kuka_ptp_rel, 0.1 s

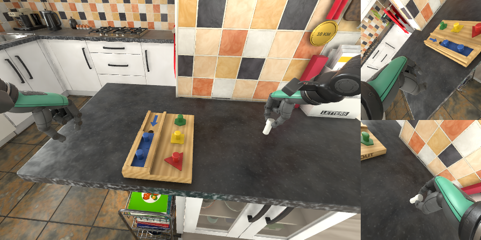R joints 101 87 -89 121 73 -64 34, 480 -331 109, 0 -1 -100, 100 7 0, 7, tips 15 32 124, 16 63 125, 6 44 63, -10 42 57, -22 42 51. L joints 76 84 -57 126 86 -65 14, 448 253 136, 1 0 -100, -88 48 -1, 16, tips 15 -25 125, 15 -68 125, 7 -43 74, -10 -40 66, -21 -39 59. Torso joints 251. Base. Camera 140 -8 413, 77 -7 -64, -9 -100 1

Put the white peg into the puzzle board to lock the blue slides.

R: PTP_REL {A1 3.45, A2 -3.12, A3 -2.96, A4 0.58, A5 -0.49, A6 -0.54, A7 3.49}
R: GRIP(0.0)
L: PTP_REL {A1 0.29, A2 0.05, A3 0.25, A4 0.07, A5 0.26, A6 -0.30, A7 0.02}
L: GRIP(14.8)
SET_torso({t1 -2.1})
